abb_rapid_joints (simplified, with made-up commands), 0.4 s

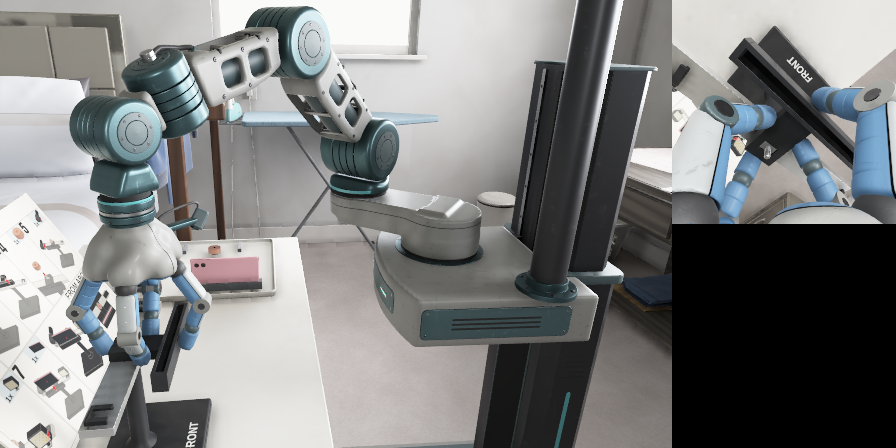R joints 34 -82 40 75 -2 65 -43, 508 260 178, -1 1 -100, -5 100 1, 29, tips 0 -23 157, 48 0 157, 0 25 158, -48 0 157. Torso joints 586. Base. Camera 324 803 533, -9 -93 -35, -100 9 2
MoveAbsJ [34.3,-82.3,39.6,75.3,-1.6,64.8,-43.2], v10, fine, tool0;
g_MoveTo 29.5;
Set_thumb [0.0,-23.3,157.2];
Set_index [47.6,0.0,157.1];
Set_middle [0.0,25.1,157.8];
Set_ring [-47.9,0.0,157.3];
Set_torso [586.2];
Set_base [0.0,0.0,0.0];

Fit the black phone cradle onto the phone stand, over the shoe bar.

MoveAbsJ [34.2,-82.3,39.7,75.2,-1.7,64.8,-43.2], v10, fine, tool0;
g_MoveTo 79.4;
Set_thumb [0.0,-52.3,157.2];
Set_index [68.1,0.0,157.1];
Set_middle [0.0,53.1,156.8];
Set_ring [-67.2,0.0,157.2];
